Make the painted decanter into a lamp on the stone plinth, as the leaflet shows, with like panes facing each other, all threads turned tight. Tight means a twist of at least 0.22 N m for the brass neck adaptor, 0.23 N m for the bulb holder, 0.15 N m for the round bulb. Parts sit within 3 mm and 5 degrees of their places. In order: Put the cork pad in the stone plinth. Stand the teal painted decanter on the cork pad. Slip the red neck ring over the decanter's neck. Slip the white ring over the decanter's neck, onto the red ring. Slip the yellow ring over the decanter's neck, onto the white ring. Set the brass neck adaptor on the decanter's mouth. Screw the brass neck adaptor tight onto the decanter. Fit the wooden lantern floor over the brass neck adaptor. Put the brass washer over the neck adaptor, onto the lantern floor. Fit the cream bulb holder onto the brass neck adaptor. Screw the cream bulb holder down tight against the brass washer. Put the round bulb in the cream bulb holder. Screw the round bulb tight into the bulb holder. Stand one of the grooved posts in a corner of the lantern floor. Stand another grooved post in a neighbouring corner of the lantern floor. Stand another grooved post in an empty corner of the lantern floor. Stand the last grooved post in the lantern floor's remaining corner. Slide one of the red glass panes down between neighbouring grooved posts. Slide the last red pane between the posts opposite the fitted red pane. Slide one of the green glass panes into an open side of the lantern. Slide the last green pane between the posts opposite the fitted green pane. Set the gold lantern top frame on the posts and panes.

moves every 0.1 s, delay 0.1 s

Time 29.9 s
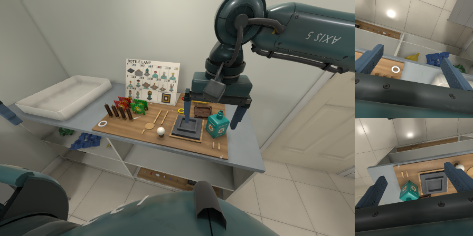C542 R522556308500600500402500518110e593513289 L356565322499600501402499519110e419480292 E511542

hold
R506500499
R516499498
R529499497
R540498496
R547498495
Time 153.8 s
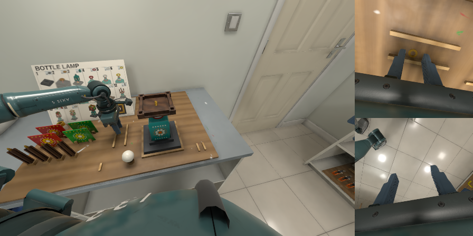C543 R606552298500600500563500577062e634528235 L429608348501600500521500402032e381539291 E512543

L500506500e501497503
L500505500e502496503
L500504500e502500502
L500506500
L500506500
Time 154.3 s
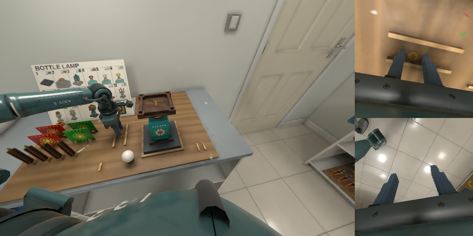C543 R606552298500600500563500577062e634528235 L429611348501600500521500402032e381538292 E512543

L500505500
L500505500
L500505500
L500504500
L500500500
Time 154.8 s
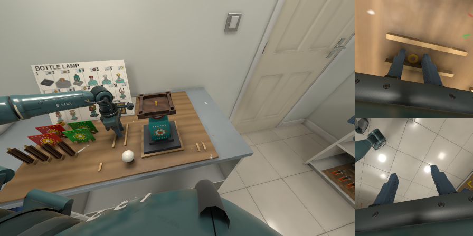C543 R606552298500600500563500577062e634528235 L429613348501600500521500402032e382539292 E512543

hold
hold
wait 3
L501500500500500500468
hold
hold
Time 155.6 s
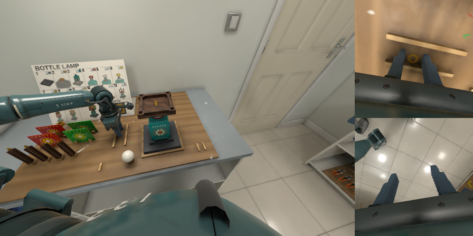C543 R606552298500600500563500577062e634528235 L429613348501600500521500402032e382539292 E512543

hold
hold
hold
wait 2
L500490500
L500479500
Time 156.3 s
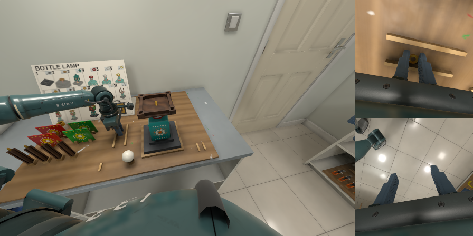C543 R606552298500600500563500577062e634528235 L429613348500600500521500402018e382539292 E512543

L503470500
L506467499
L513462498
L520458497499500501500
L525457496
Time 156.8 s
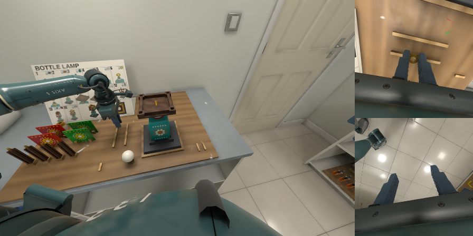C543 R606552298500600500563500577062e634528235 L433595347501600501521500402018e381536291 E512543

L527456496
L527456496e513483514
L526456496e515479514
L527456496
L526457496
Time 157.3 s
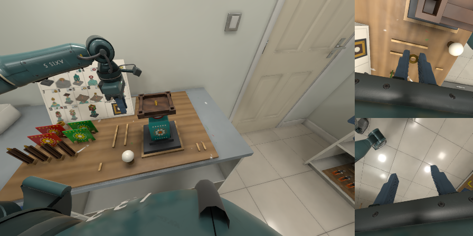C543 R606552298500600500563500577062e634528235 L447571345500600500521500402018e388527299 E512543

L524461496
L523468496
L521478497
L521489497
L528496496
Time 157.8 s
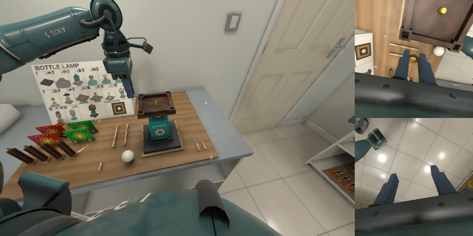C543 R606552298500600500563500577062e634528235 L460554343500600500521500402018e397519305 E512543

L536499495
L538501494
L534503495
L522508497
L511511498
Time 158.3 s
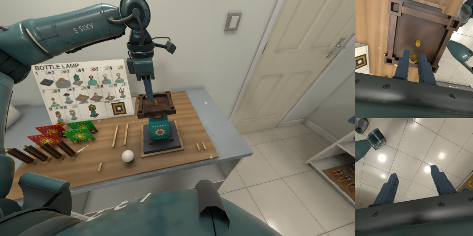C543 R606552298500600500563500577062e634528235 L477555341499600500521500402018e408516312 E512543

L504508499
L501503500
hold
hold
L501500500
L503501500
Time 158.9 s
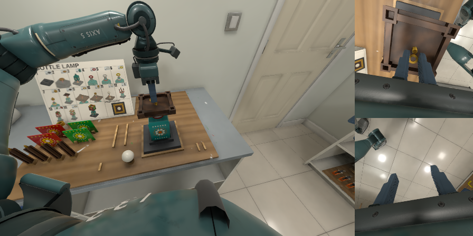C543 R606552298500600500563500577062e634528235 L479557340500600500521500402018e410517314 E512543

L504501501e503497501
L504501501e503497501
L504501501e503498501
L504502501
L504502501501499500500
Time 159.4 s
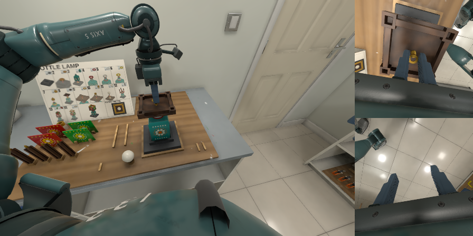C543 R606552298500600500563500577062e634528235 L481558341500600500521500402018e412516314 E512543

L502504500
L500505500
L500506500
L500506500
L500506500
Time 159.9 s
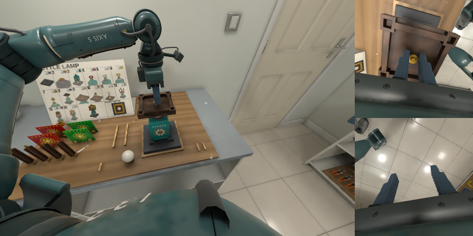C543 R606552298500600500563500577062e634528235 L482561341500600501522501403018e412517315 E512543

L500506500
L500506500
L500505500
hold
L500500500
hold
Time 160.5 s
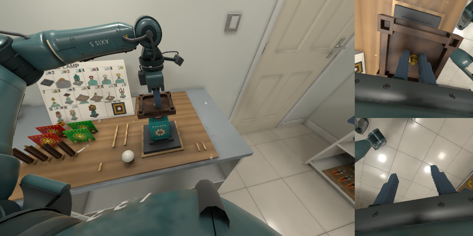C543 R606552298500600500563500577062e634528235 L482563341500600501522501403018e412518315 E512543

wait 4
L500500500500500500515
hold
hold
hold
L500495500
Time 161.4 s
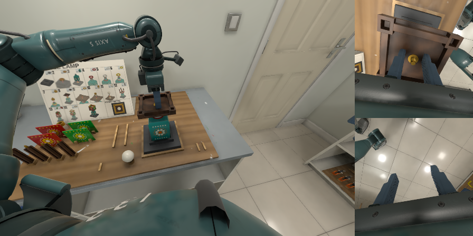C543 R606552298500600500563500577062e634528235 L482563341500600501522501403033e412518315 E512543

L499484500
L496476501500499500500
L489475501500497500500
L477481503500492500513
L462492505500485500500
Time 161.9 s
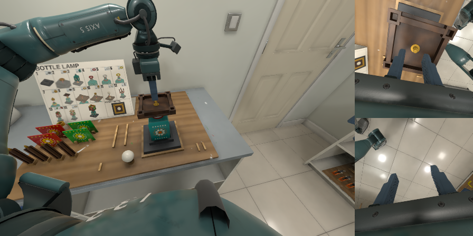C543 R606552298500600500563500577062e634528235 L479554341500600501525501403033e411515314 E512543

L452502506499479500500
L448509506499476500500
L446512506500476500500
L446515506500477500500e468511474
L448518506500478501500
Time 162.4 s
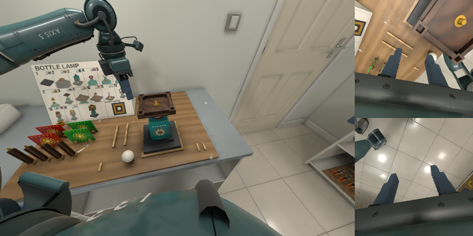C543 R606552298500600500563500577062e634528235 L452556344500600500561500421046e394520303 E512543

L449520507500478501500
L449521507500479500500
L448521506500479500500
L448521506500478501500
L449521506500478501500
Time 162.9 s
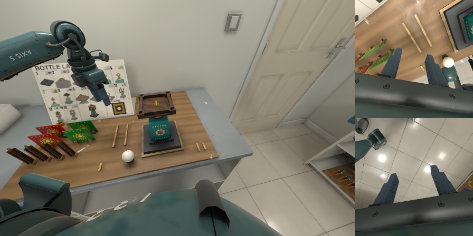C543 R606552298500600500563500577062e634528235 L425567348500600500587500451046e381527290 E512543

L449521507500478500500
L449521506500479500500
L449521506500478500500
L449521506500478500500
L449521507500479501500
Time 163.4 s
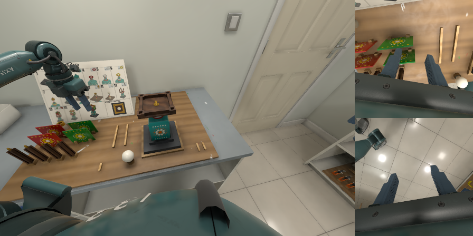C543 R606552298500600500563500577062e634528235 L397579351501600500599499490046e375533280 E512543

L448521507500478501500
L449521506501478500500
L450521506501479500500
Re500500499 L450520507500479501500e503499508
L452520507500479501500e506499513
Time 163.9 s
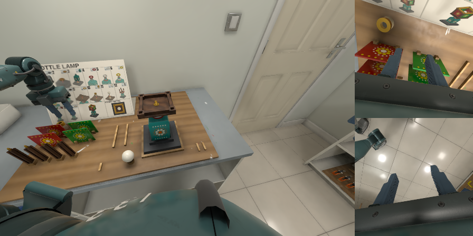C543 R606552298500600500563500577062e634528235 L370590354501600500595499530046e374536278 E512543

L458517506501482500500e507500515
L468514504501487500500
L480508504500492501500
L492503502500496501500
hold
